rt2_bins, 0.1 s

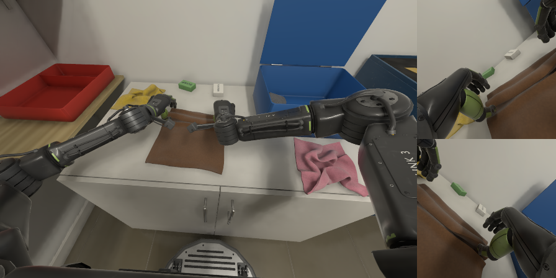R 596 -12 56, 52 -1 -86, 86 5 51, 40, tips 15 19 124, 21 74 125, 4 74 125, -13 75 122, -27 77 109. L 619 189 57, 51 -9 -86, -83 21 -52, 40, tips 15 -19 124, 21 -74 125, 4 -74 125, -12 -74 122, -27 -76 109. Base. Head 3 49. Camera 100 5 484, 66 3 -75, 5 -100 0

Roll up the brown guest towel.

0 128 129 129 130 138 129 149 128 128 128 128 128 128 128 128 128 128 128 128 128 128 128 128 126 129 127 139 126 149 128 128 128 128 128 128 128 128 128 128 128 128 128 128 128 128 128 128 128 128
